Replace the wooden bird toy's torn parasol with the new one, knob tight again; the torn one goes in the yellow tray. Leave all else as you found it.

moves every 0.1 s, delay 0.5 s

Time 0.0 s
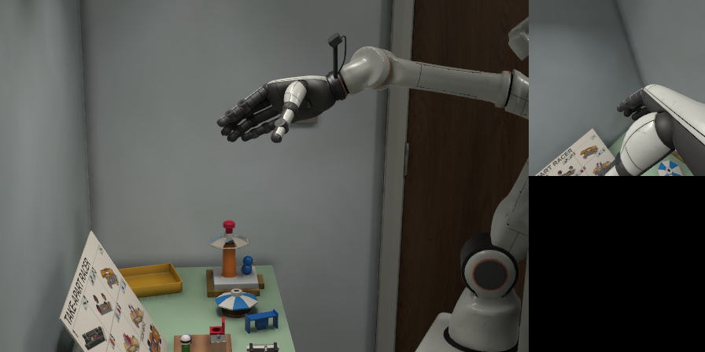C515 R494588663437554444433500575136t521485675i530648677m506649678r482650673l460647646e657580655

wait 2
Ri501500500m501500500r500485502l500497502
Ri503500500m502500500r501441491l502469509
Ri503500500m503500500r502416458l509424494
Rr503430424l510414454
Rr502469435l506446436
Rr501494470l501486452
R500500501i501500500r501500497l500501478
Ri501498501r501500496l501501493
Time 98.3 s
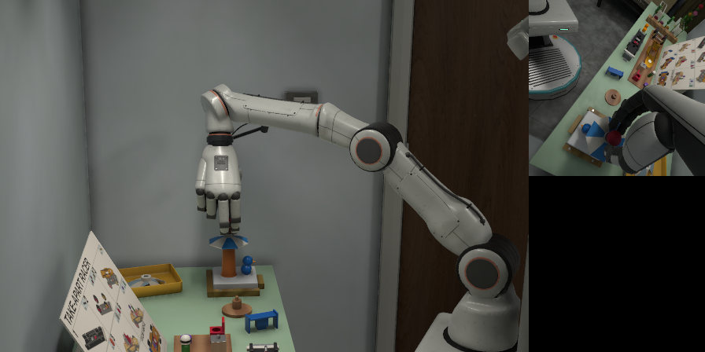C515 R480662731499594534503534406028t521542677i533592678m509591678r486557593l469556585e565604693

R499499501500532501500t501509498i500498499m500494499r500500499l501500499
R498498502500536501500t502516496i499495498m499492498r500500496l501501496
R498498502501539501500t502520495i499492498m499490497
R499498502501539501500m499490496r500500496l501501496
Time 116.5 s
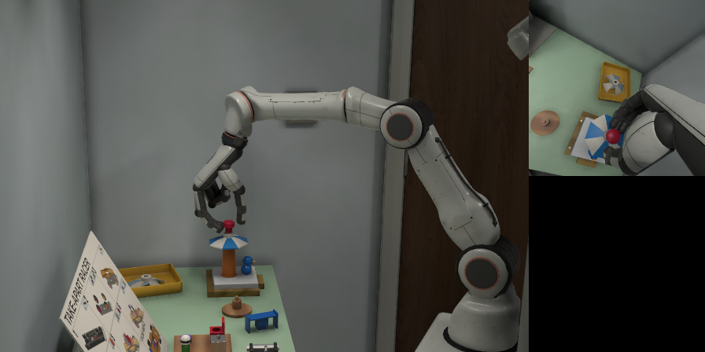C515 R480662732535594501406535500036t521538676i533595678m509595678r486557594l470556584e579591687

R504500498499461500500
R504500498499461499500
R503500498500462499500
R503500499500464499500
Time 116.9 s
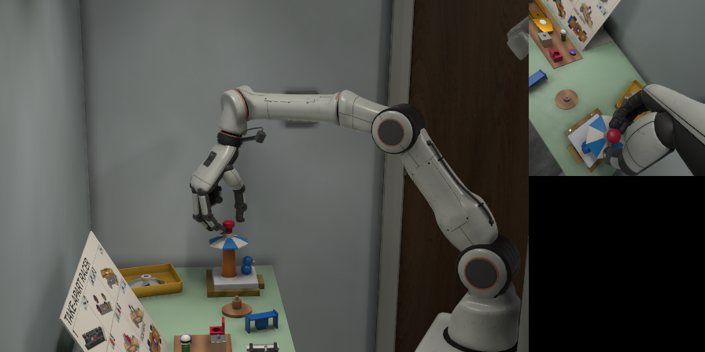C515 R480662732528594520422534448036t521538676i533595678m509595678r486557594l470556584e574595690

R504500500499469499500
R504501500499476499500
R503501500500486499500
R502500500
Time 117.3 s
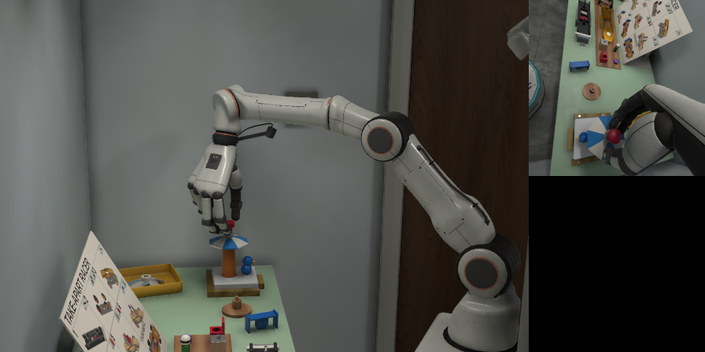C515 R480662732512594532464534413036t521538676i533595678m509595678r486557594l470556584e569600692

hold
R501500500500501499500
hold
Rt500502500i500499500m500498500
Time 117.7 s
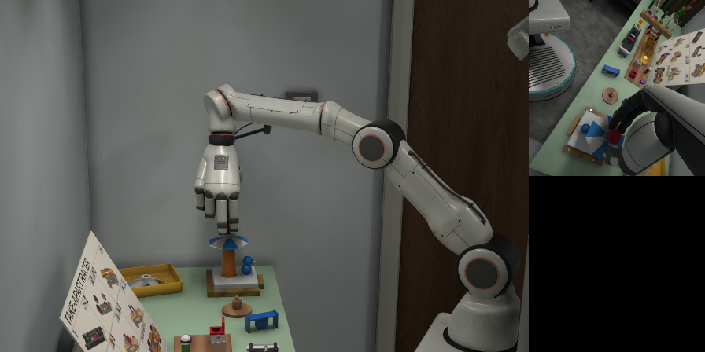C515 R480662732498594534501534406036t521538676i533595678m509595678r486557594l470556584e566603693

R501499499500501500500t500505500i500497500m500496500
R501499499500502499500m500496500
R501500500500502499500t500504500i500497500m500496500
R501500500500503500500t500504500i500497500m500501500
